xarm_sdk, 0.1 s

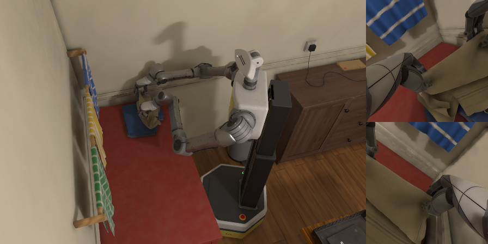R 747 -284 926, 14 6 -99, 92 36 15, 4, tips 18 45 132, 25 65 135, 6 66 135, -12 63 132. L 672 -105 924, 18 -8 -98, -96 -25 -15, 3, tips 18 -46 133, 21 -66 136, 7 -64 135, -11 -57 130. Base. Camera 221 1192 2328, 10 -67 -74, -99 -15 0
right.set_servo_cartesian([747.5, -283.9, 925.5, 171.2, -0.2, 111.4])
right.set_gripper_position(35)
right.move_thumb(17.8, 45.2, 132.2)
right.move_index(25.4, 64.9, 135.2)
right.move_middle(6.4, 66.3, 135.5)
right.move_ring(-11.8, 62.5, 132.0)
left.set_servo_cartesian([671.6, -105.3, 924.1, -171.2, -6.8, -76.6])
left.set_gripper_position(21)
left.move_thumb(17.9, -46.0, 132.7)
left.move_index(21.1, -65.7, 135.8)
left.move_middle(6.9, -63.9, 135.2)
left.move_ring(-11.0, -57.0, 129.9)
base.move(0.0, 0.0, 0.0)

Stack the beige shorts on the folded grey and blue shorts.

right.set_servo_cartesian([761.8, -276.4, 912.5, 174.3, -0.2, 111.4])
right.set_gripper_position(0)
right.move_thumb(21.9, 76.3, 115.1)
right.move_index(21.8, 43.8, 126.0)
right.move_middle(6.2, 54.1, 130.2)
right.move_ring(-11.6, 59.8, 131.0)
left.set_servo_cartesian([685.4, -98.4, 910.8, -174.5, -6.4, -75.3])
left.set_gripper_position(0)
left.move_thumb(22.0, -77.5, 115.5)
left.move_index(21.2, -41.1, 125.6)
left.move_middle(6.3, -51.9, 129.9)
left.move_ring(-11.6, -56.1, 129.4)
base.move(0.0, -0.3, 0.0)
